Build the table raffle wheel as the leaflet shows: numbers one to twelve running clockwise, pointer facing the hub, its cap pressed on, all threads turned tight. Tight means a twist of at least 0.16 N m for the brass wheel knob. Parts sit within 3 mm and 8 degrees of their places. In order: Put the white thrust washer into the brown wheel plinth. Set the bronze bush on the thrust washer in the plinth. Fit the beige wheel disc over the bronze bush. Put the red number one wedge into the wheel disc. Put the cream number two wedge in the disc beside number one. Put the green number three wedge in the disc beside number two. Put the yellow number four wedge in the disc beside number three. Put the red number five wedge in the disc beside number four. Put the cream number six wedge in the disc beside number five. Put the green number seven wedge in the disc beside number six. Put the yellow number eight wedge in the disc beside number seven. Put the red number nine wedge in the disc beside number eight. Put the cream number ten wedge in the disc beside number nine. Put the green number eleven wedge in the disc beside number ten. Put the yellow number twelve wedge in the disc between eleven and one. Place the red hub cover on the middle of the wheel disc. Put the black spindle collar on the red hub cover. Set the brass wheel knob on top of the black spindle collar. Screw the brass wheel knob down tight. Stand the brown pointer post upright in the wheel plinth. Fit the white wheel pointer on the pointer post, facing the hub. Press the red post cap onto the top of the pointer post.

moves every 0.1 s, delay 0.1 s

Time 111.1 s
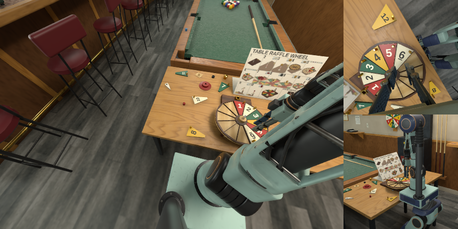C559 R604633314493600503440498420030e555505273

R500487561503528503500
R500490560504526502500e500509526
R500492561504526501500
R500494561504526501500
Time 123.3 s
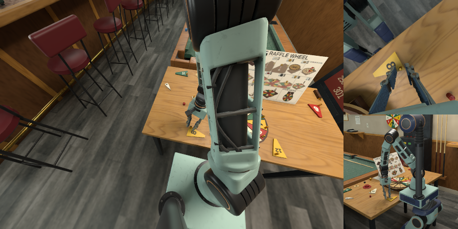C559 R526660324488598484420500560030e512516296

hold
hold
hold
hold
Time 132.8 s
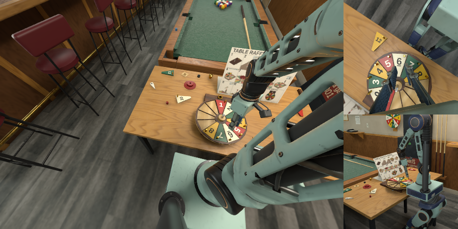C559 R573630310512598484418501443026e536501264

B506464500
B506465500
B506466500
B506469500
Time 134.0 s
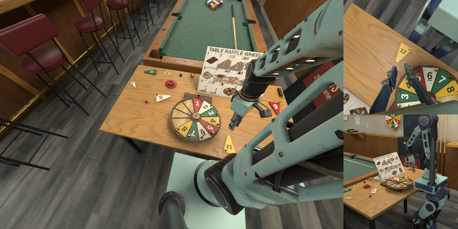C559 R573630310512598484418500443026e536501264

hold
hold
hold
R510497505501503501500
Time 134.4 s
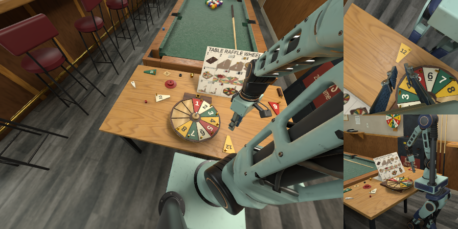C559 R573630310512598484418501443026e536501264

R522495512502506501504
R536497519503508502500
R546500524503509502500
R554503528503510502500
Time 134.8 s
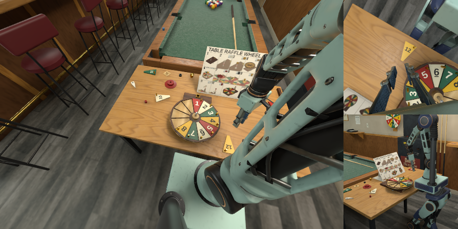C559 R582628315509599486414500449030e535503272

R555505529504509501500
R556506530505510501500
R557506530505510501500
R557507530505511501500e533529537
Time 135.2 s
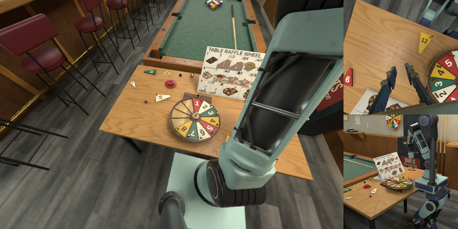C559 R606630327504599489407499463030e542512295

R556508531506512500500
R555508530506512500500
R555508530506513500500
R556510531507514500500
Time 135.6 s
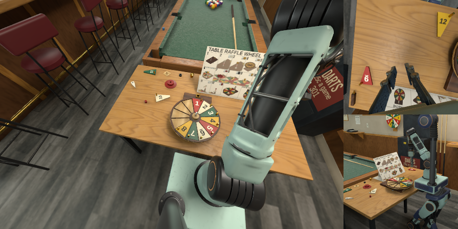C559 R631633340500600496402499480030e559526310

R556512531508516499500
R555513530509518499500
R555514531510520499500
R553516530511522498500
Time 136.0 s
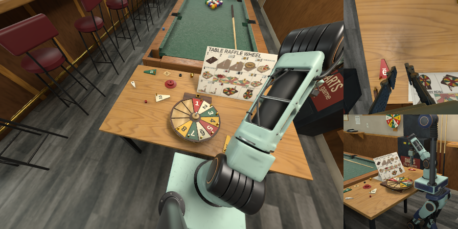C559 R656638353500600506400500504030e579544315

R549516528511524496500
R541516523511526495500e516528500
R530515517511524495500e502514503
R517512511509518495500
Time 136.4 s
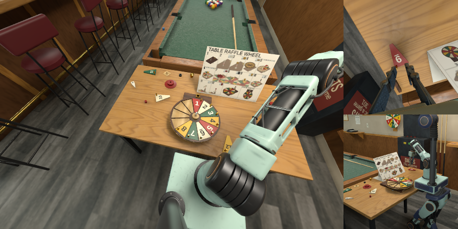C559 R677646364507598519408500538030e594562314

R507509505505511496500
R501503503502505498500
hold
hold
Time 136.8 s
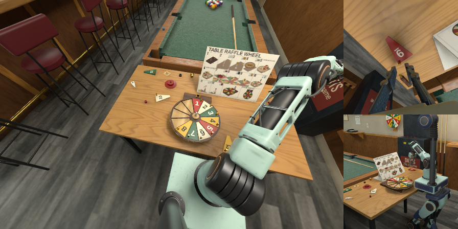C559 R682650367516596524416500555030e593563315

hold
hold
R501508500
R502516500
R502519500
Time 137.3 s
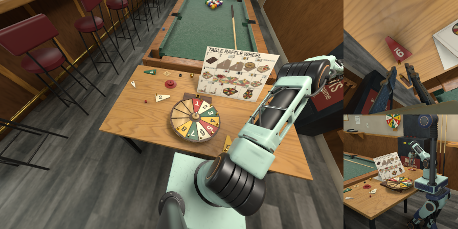C559 R682651367516596524416500555030e593563316

R501518500
R500515500
R500510500
R500504500
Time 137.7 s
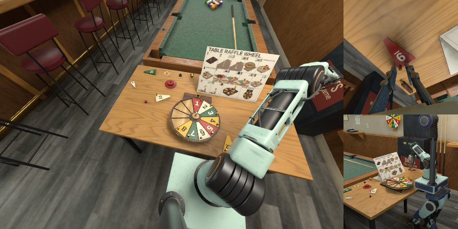C559 R682659367516596524416500555030e594567316

hold
hold
R500500500500500500470
hold
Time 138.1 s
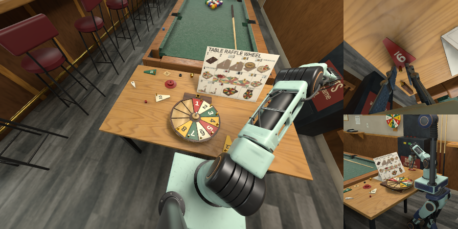C559 R682660367516596524416500555030e594568316

hold
hold
hold
hold
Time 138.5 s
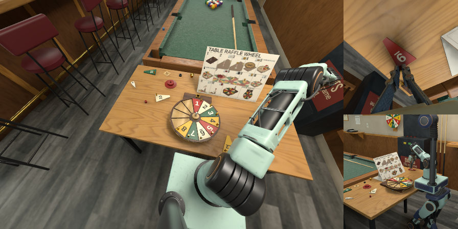C559 R682660367516596524416500555009e595568316

hold
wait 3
R498488500500497500500
R494474500500494500500
R481463500500488500500
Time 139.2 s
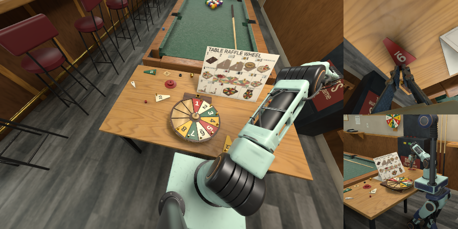C559 R682656367515596525415500552009e594567315

R467461500500483500500
R455464500500481500500
R447469499500480501500e467456495
R442473499499480501500
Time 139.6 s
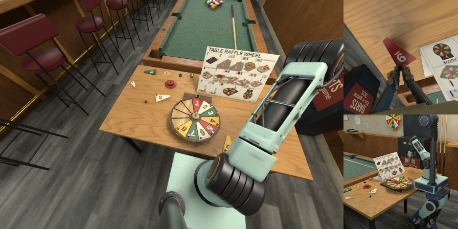C559 R666640367510595529404501529009e585548314

R440478499499481501500
R438481499499482501500
R437483499499482501500
R437485498499482501500
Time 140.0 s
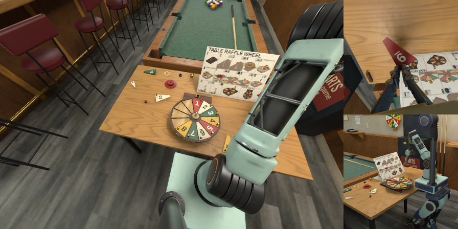C559 R639631367501595531400501501009e570530309

R437488497499483501500e470475483
R438489497500483501500e471478483
R437490496500483501500
R437491494499484501500
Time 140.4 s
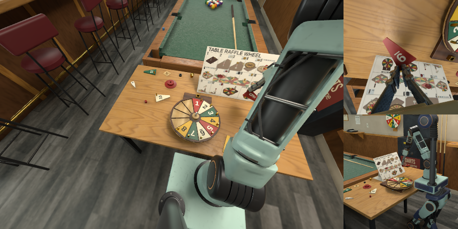C559 R612625366494595531403501475009e556518301

R436492493499483501500
R437493493499483501500
R437494491500483501500
R436495489500483501500
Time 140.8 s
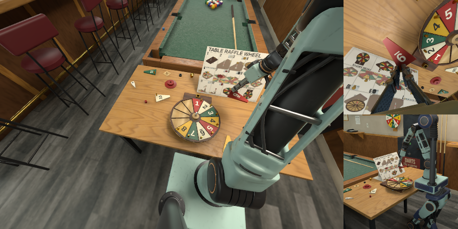C559 R584622363486595528413501451009e546510290

R439496488499484501500
R439498486499484501500
R439499484500483501500
R439500481500483501500
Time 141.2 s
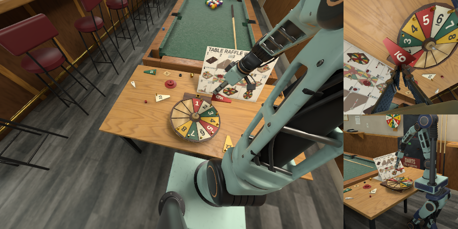C559 R556621357479595523427501431009e540504278

R439501478499483501500
R441503477500483501500
R442505475500482501500
R443508472499482501500
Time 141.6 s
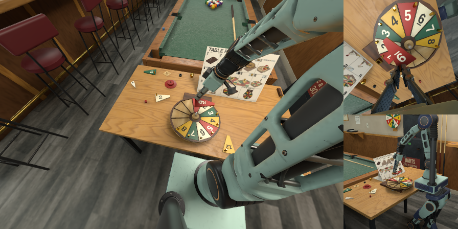C559 R530622348474595517448501415009e536502269

R447512471499482501500
R451518471500481502500
R457524473500481502500
R471529481500484501500
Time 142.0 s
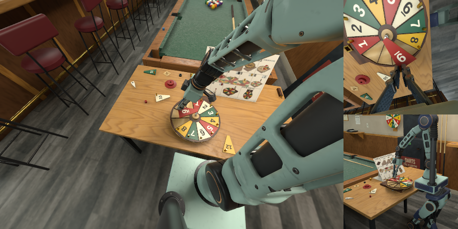C559 R506629335469595509474501403009e534501266

R486531490500488501500
R495526496e490507525
R500518499500498500500
R501508500
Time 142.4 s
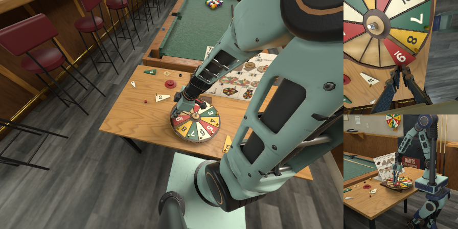C559 R500641331467594504489500401009e530504276

hold
hold
hold
hold
R500491500
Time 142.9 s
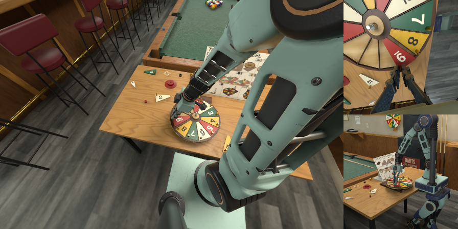C559 R501642331468595504489500401009e529504278

R500483500
R500479500
R499480500
R499484500
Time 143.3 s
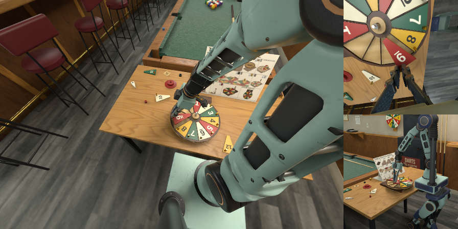C559 R501634331468595504489501401009e530503272

R500489500
hold
R500499500
hold
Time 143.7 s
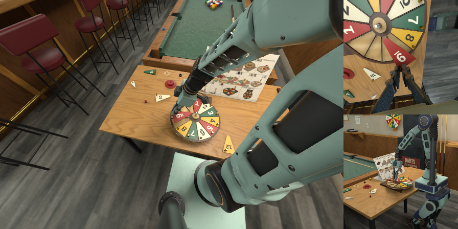C559 R501631331468595504489500401009e532502268

hold
R499492504500501499500
R498488507500502497500
R499503501501501497500
R500522495501500498500
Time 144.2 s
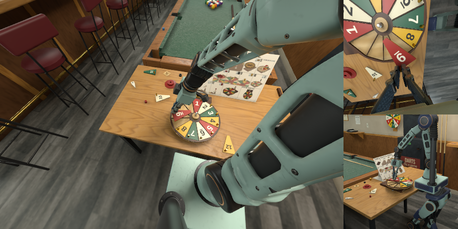C559 R500628333470595505487501401009e532502266

R501529495500501499500
R501526498
R500519500
R500513499
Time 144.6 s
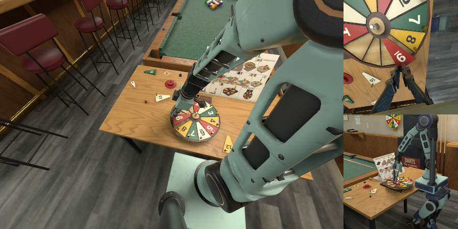C559 R500638332472596505487501401009e529503274

hold
hold
R500500500
hold
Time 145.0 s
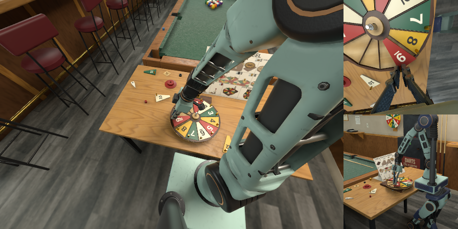C559 R500642331472596505487501401009e529504277

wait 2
R501501499500499499500
R501501497501499499500
R500502497
R500504498
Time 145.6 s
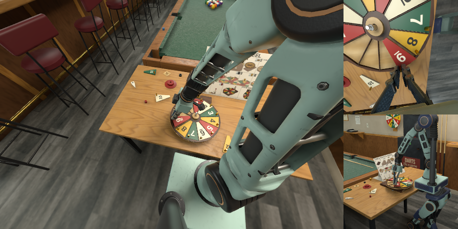C559 R501642331472596505487502401009e529504276

R500506500
R500506500
R500506500
R500505500
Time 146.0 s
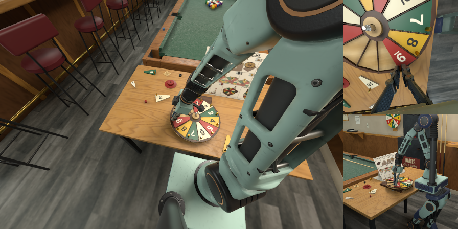C559 R501644330472596506487502401009e528505278

R500504500
R500503500
hold
hold
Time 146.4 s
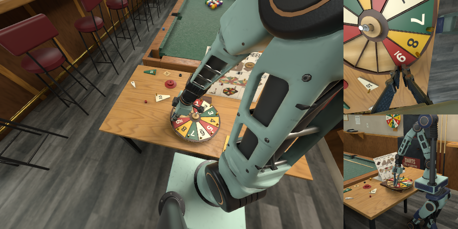C559 R500646330473596506487502401009e528505280

hold
R500500500500500500517
hold
hold
hold
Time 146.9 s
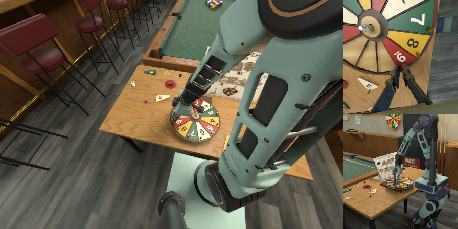C559 R500646330473596506488502401015e528505280

hold
hold
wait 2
R500491500
R500480500
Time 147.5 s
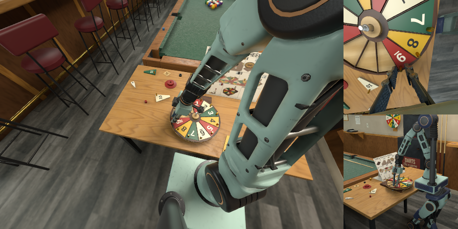C559 R500646330473596506487502401026e528505280

R500473500
R500471500
R500473500
R500479500
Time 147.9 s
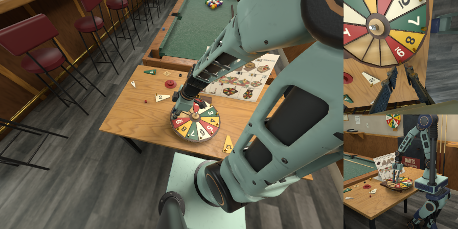C559 R501635330473596506487503401026e530502270

R499489500
hold
hold
hold
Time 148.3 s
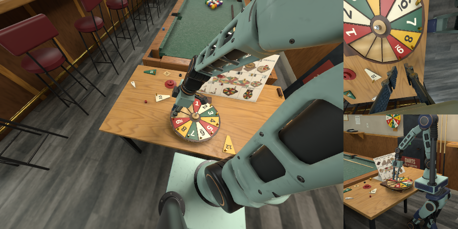C559 R500630330473596506487502401026e532501265

hold
B500503500
B500507500
B500512500
R500500500 B500517500
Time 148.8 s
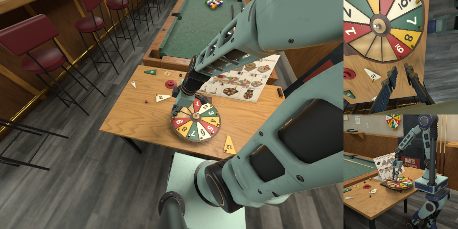C559 R500630330473596506488502401026e532501265

B500522500
B500526500
B500529500
B500531500
